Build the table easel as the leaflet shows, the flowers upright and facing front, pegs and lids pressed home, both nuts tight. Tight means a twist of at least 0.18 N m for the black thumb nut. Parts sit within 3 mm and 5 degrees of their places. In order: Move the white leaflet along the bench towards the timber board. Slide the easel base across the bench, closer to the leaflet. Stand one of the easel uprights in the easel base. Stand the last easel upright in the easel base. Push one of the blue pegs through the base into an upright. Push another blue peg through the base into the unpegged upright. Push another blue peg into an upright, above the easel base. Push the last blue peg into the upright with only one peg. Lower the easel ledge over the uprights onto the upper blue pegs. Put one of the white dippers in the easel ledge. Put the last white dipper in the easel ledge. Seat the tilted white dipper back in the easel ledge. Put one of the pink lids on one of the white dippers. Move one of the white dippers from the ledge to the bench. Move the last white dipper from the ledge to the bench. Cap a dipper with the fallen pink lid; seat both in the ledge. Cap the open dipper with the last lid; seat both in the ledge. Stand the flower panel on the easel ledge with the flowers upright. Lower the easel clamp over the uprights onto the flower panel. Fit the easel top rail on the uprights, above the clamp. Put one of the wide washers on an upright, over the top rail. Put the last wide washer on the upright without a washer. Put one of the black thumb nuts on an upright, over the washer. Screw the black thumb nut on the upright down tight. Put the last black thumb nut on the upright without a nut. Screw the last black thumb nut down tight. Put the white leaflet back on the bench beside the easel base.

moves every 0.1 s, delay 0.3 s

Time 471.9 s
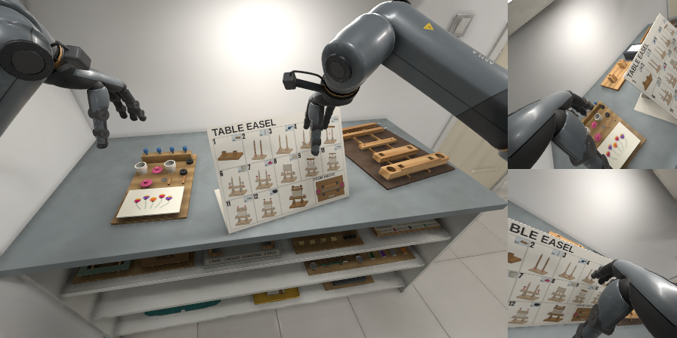C538 R537564359500600501514499599096t517487622i529606624m506607625r482607621e602544283 L433553348500600499485499401096t517513622i529394623m506393625r482393621e384566275 E508538

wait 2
R498501499499500502500
R494501497499500504500
R490502494498500507500e502499498
R487503492497501510500e502498498
R484503490495501512500e504501497
R480503487494501515500e503502498
R477502485492503518500e504503497
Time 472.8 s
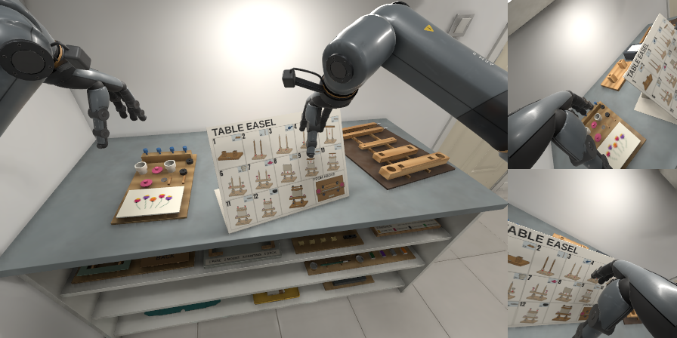C538 R534564357492600498514503599096t517487622i529606624m506607625r482607621e602545283 L433553348500600499485499401096t517513622i529394623m506393625r482393621e385566275 E508538

R475500483490504521500e505502496
R473496481488505523500e506501495
R472493479486506525500e506502495
R472489478483508527500e507503494
R473484478480510528500e507503494
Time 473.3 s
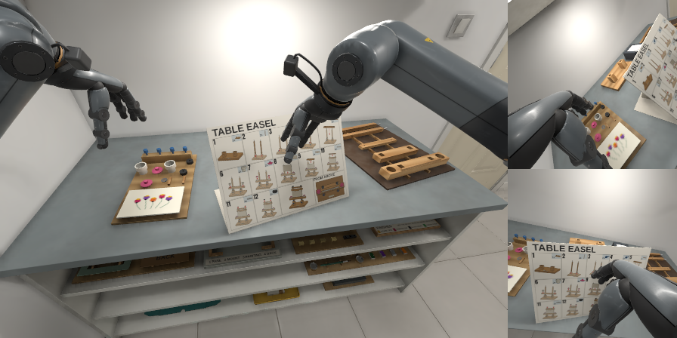C538 R520565348460590486515522596096t517487622i529606623m506607625r482607621e604546281 L433554348500600499486499401096t517513622i529394623m506393625r482393621e384566275 E508538

R475480480476511529500e507504494
R477474482473513530500e505503495
R481470486469515531500e506504494
R486466492465516532500e507504493
R492464498462517532500e509503491
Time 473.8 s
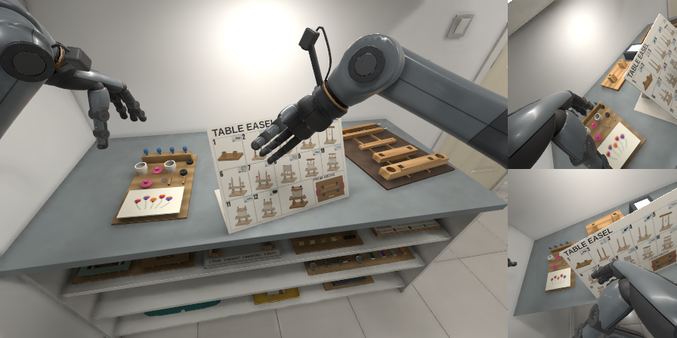C538 R504555336417548471509562578096t517487622i529606623m506607625r482607621e607547279 L433554348500600499485499401096t517513622i529394623m506393625r482393621e384566275 E508538

R498464506459517531500e508504492
R505464515457518531500e507504492
R513466525456519533500e509506490
R523470535456521534500e510509489
R531475542455522534500e510509489
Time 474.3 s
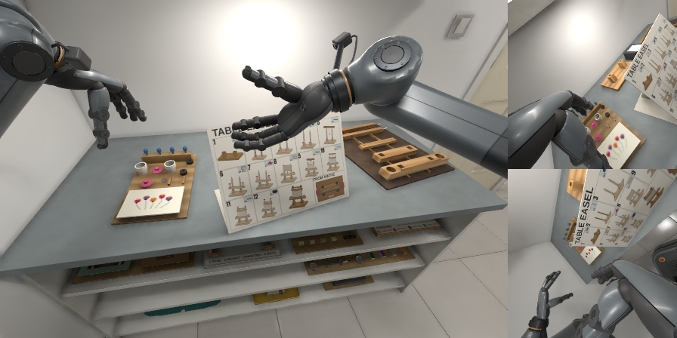C538 R498534336403477493476595520096t517487622i529606623m506607625r482607621e611548275 L433554348500600499486499401096t517513622i529394623m506393625r482393621e384566275 E508538

R537480546453524535500e508507489
R539486546452524536500e507507491
R538491540452523536500
R533499531453520534500
R529505523455518532500
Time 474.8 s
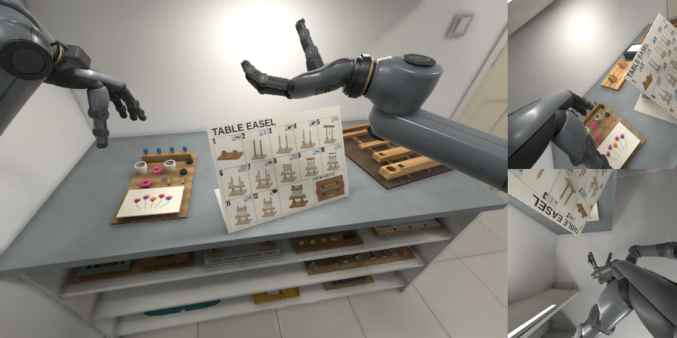C538 R515518360444449566420553473096t517487622i529606623m506607625r482607621e615551269 L433553348500600499485499401096t517513622i529394623m506393625r482393621e384566275 E508538

R525511515457517531500
R519517506459516529500e501504499
R515523499460514527500e501505499
R511526493461514524500e500504501
R508528488463513521500e501501501
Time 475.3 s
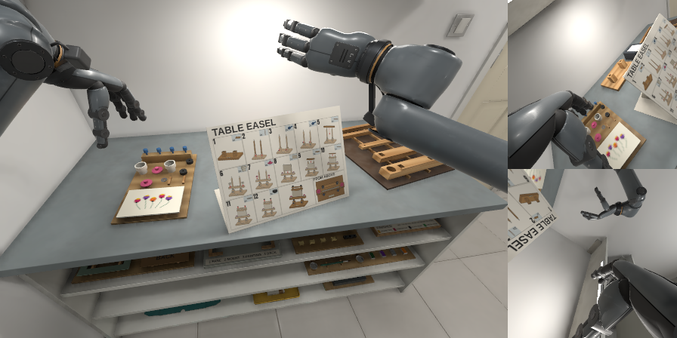C538 R533523375492507599403475494096t517487622i529606623m506607625r482607621e617552267 L433553348500600499486499401096t517513622i529394623m506393625r482393621e384566275 E508538

R505528484465513519500e500501499
R504527480467512516500e501499500
R502526477470511513500e501499500
R501524476473511511500e501499499
R501521476476510509500e501500499
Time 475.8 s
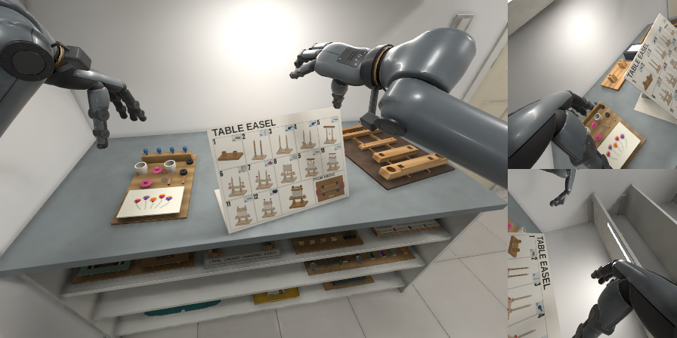C538 R538540368498569572426450546096t517487622i529606623m506607625r482607621e618554267 L433554348500600499486499401096t517513622i529394623m506393625r482393621e384566275 E508538

R501518476478509506500
R501515478481508504500e499500502
R501512481485507503500e499501502
R500510484488506502500e500501500
R500507487490504502500
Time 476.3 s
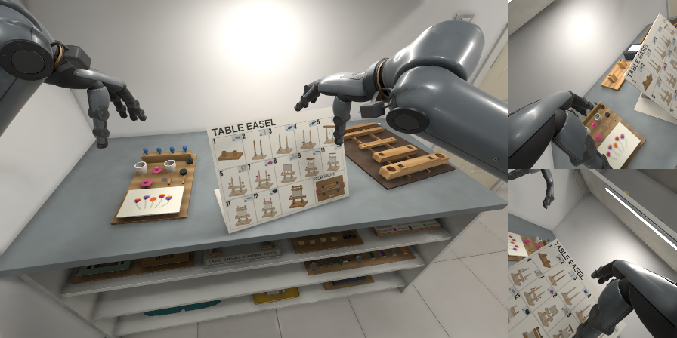C538 R538553353493594534446468578096t517487622i529606623m506607625r482607621e618553266 L433553348500600499485499401096t517513622i529394623m506393625r482393621e384566275 E508538

R501504491493503501500
R501502495
R500501498499500500500
hold
hold
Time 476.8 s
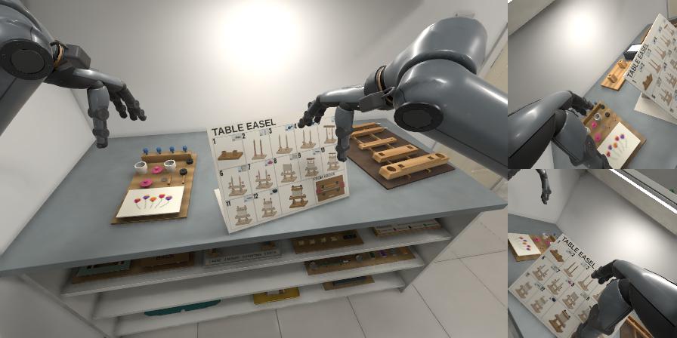C538 R539557346492598516455482587096t517487622i529606623m506607625r482607621e618553266 L433553348500600499486499401096t517513622i529394623m506393625r482393621e384566275 E508538

R500498500 L500498500
R500494500e499495501 L500494500e500494500
R500488500e499489501 L500488499e500488499
R500483500e500483500 L500483499e500483499
R500479499e500478500 L500478499e500479500
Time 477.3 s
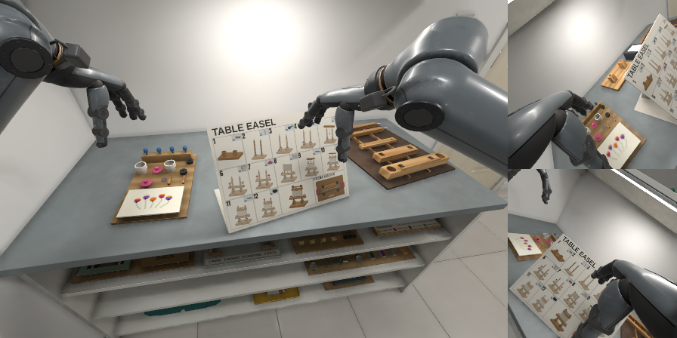C538 R539557345492598516454482587096t517487622i529606623m506607625r482607621e618553266 L433553348500600499485499401096t517513622i529394623m506393625r482393621e385566275 E508538

R500474500e499476501 L500474500e500475502
R500475500e499479502 L500476500e500477502
R500481500e499483501 L500482500e501482501
R500482500e500482500 L500482500e500482500
R500484500e500482500 L500483500e500483500
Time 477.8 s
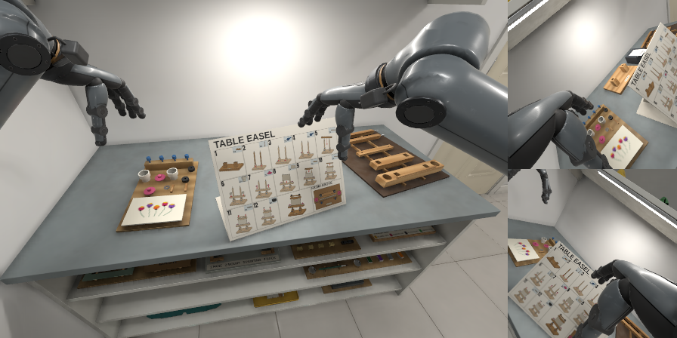C538 R539556346492598516454482587096t517487622i529606623m506607625r482607621e618554266 L433551348500600499486499401096t517513622i529394623m506393625r482393621e385566275 E508538

R500484499e500484500 L500484500e500484500
R500483500e500483500 L500483500e500483500
R500483500e500483500 L500482500e500483500
R500483500e500483500 L500483500e500483500
R500483500e500483500 L500483499e500483500
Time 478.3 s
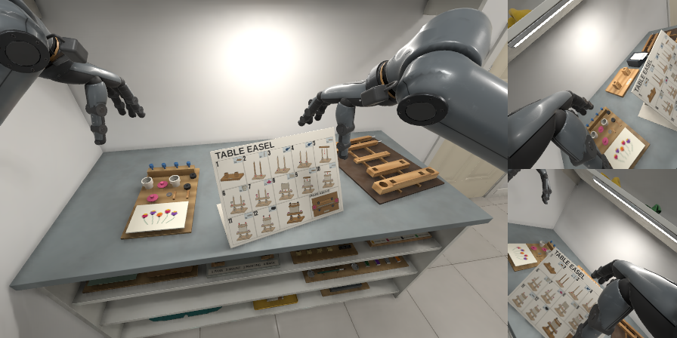C538 R539555345492598516454482587096t517487622i529606623m506607625r482607621e618554266 L433551348500600499486499401096t517513622i529394623m506393625r482393621e385566275 E508538

R500483500e500484500 L500484499e500484500
R500484500e500484500 L500484500e500484500
R500485500e500484500 L500485500e500485499
R501481500e500481500 L500481500e500481500
R500482499e500482500 L501482500e500481500
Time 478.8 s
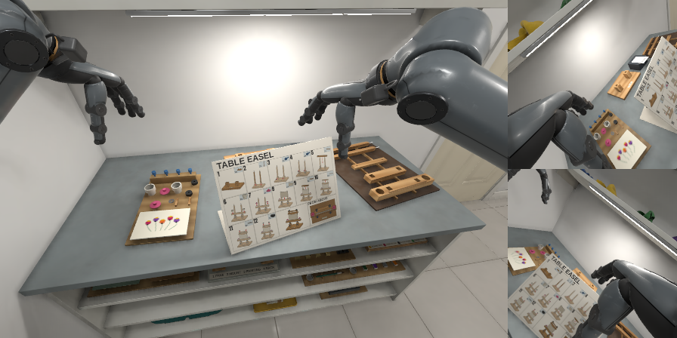C538 R539555346492598516454482587096t517487622i529606623m506607625r482607621e618554266 L433551348500600499486499401096t517513622i529394623m506393625r482393621e385565275 E508538

R500482499e500482500 L500482500e500482500
R500484500e500483500 L500484500e500484499
R500489500e501485499 L500488500e500487498
R500495500e500491499 Le500493499
hold
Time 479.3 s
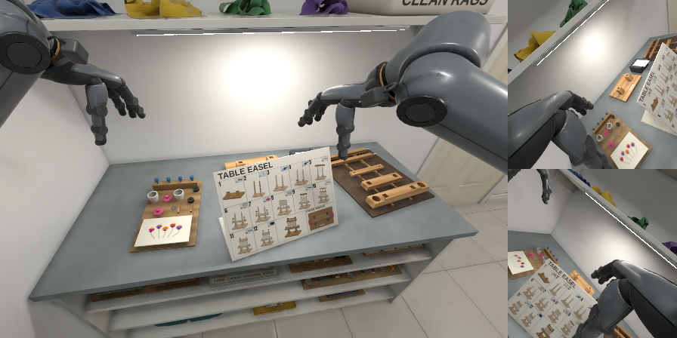C538 R539556345492598516454482587096t517487622i529606623m506607625r482607621e618554266 L433552348500600499486499401096t517513622i529394623m506393625r482393621e385566275 E508538

hold
R500499500
hold
hold
B503500493
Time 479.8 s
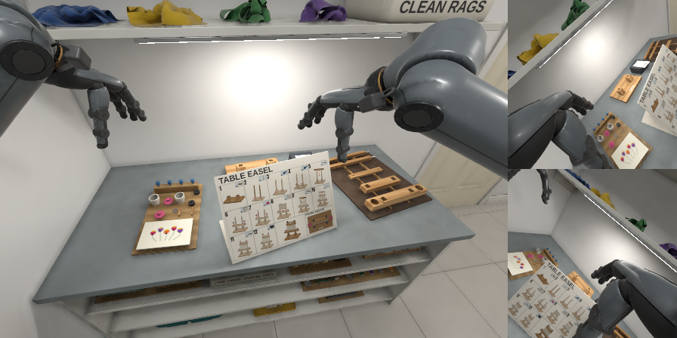C538 R539558346492598515454483587096t517487622i529606623m506607625r482607621e618554266 L433553348500600499485499401096t517513622i529394623m506393625r482393621e385566275 E508538

B508500480
B514500462
R503501503 L504501503 B520499448
L505500503 B524499437
R504501502 B526498432
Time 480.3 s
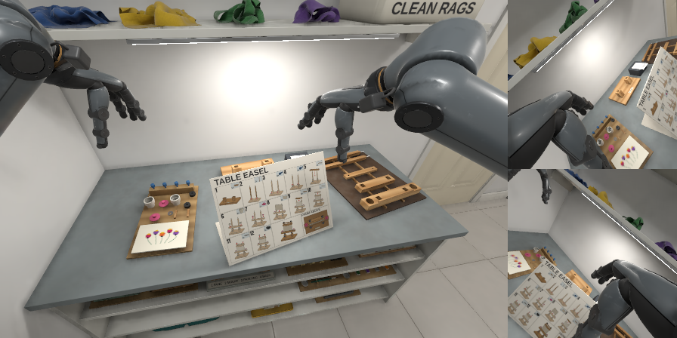C538 R539557346492598516454482587096t517487622i529606623m506607625r482607621e618554268 L433553348500600500486500401096t517513622i529394623m506393625r482393621e384566273 E508538

B526498431
R501499498500501500500 L500499499 B525498436
B522499445
B518499455
R498499499 B513499468
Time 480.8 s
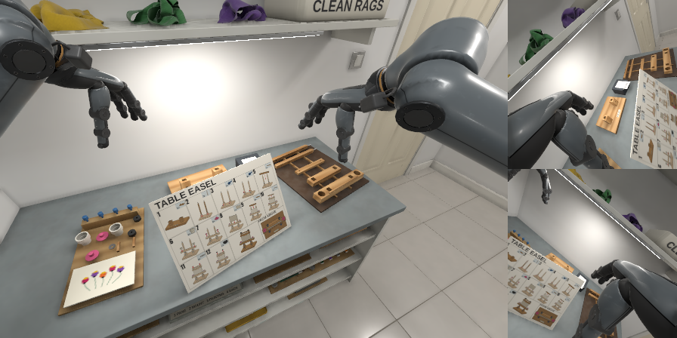C538 R539558345492598515455483587096t517487622i529606623m506607625r482607621e617554267 L434553348500600499485499401096t517513622i529394623m506393625r482393621e383566270 E508538

L498499498 B507500485
R497499498500499500500 L497499497 B508500503
B519500518
B532501528
R499503508 L499504507 B536501531
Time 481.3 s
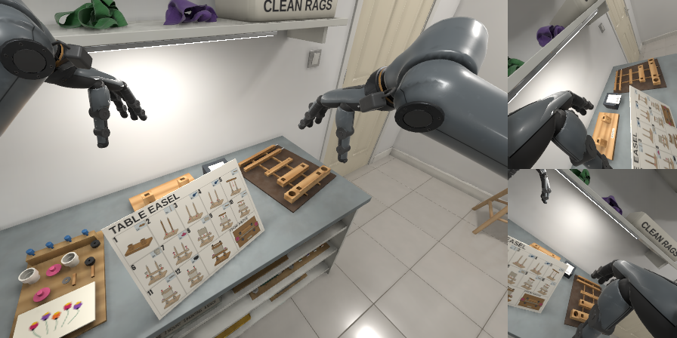C538 R539558345492598515455483588096t517487622i529606623m506607625r482607621e618554265 L433553348500600499486499401096t517513622i529394623m506393625r482393621e384566274 E508538

B530500524
B515500511
R501495491 L501495492
hold
R500495485
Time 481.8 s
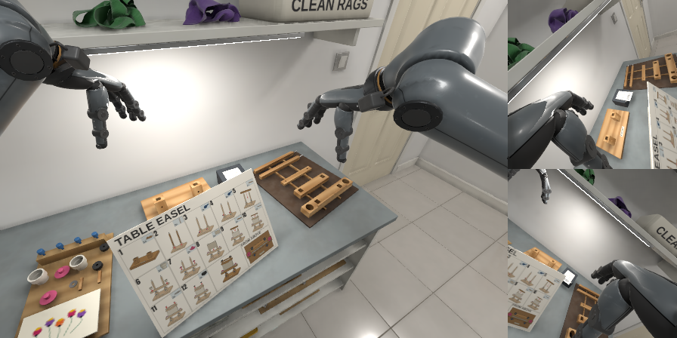C539 R538559345492599514454484588096t517487622i529606623m506607625r482607621e618553261 L433554347500600498485498401096t517513622i529394623m506393625r482393621e385566271 E508538

hold
hold
hold
hold
hold
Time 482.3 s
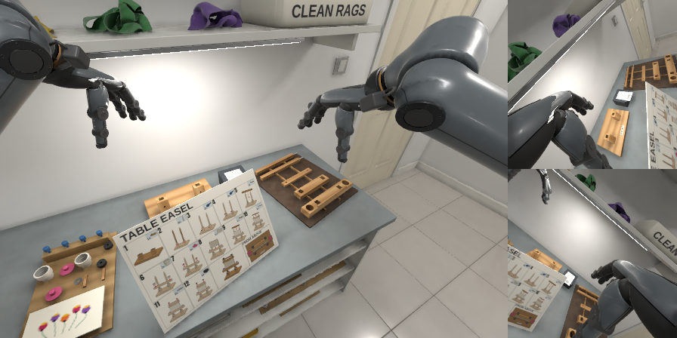C538 R539557346492598516454482587096t517487622i529606623m506607625r482607621e618554268 L433552348500600500486500401096t517513622i529394623m506393625r482393621e385566277 E508538

hold
R496501498t500502501i500498501m500498500r500498500
R492507504499500499500t500507502i499493501m500492500r501492500
R485511506498499498500t500511501i499489501m500488500r501488500
R478513504497499497500t500511501i499488500m500488500r501488500
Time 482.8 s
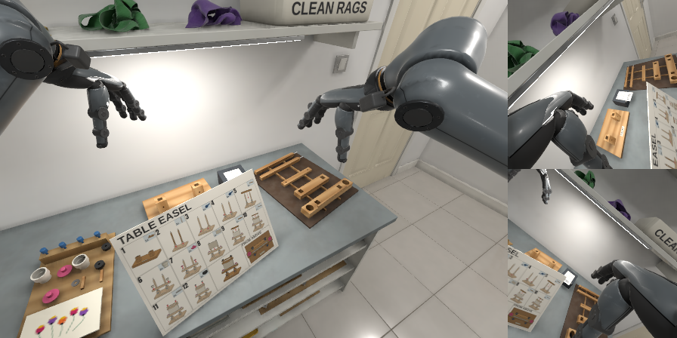C538 R538557346492598516454482587096t517487622i529606623m506607625r482607621e618554267 L433553348500600500485500401096t517513622i529394623m506393625r482393621e385566276 E508538

R472516502497499497500t500512500i499489500m500488500r501488500
R468517503497498496500t500512500i499488500m500488500r501488500
R467519505497498496500t500512500i499488500m500488500r501488500
R467519506497498496500t500512500i499488500m500488500r501488500
R468519505496499496500t500511500i499490500m500489500r501489500
